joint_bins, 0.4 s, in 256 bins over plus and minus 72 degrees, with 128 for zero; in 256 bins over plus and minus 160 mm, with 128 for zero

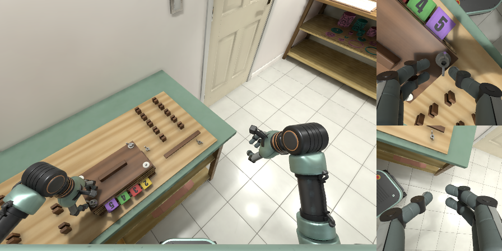R joints -5 11 130 19 -100 42, 438 -226 1066, 39 16 -90, 81 -53 26, 19, tips 0 -19 146, 12 18 147, -12 17 147. L joints -28 45 123 38 -85 13, 295 358 951, 4 0 -100, -98 17 -4, 29, tips 0 23 146, 12 -23 146, -12 -23 147. Torso joints 890. Base. Head 0 54. Camera 122 0 1641, 58 0 -81, 0 -100 0

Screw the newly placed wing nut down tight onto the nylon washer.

128 129 128 129 128 129 38 128 128 128 128 128 128 128 128 128 145 106 122 113 109 123 58 128 128 128 128 128 128 128 128 128 128 128 128 128 128 128
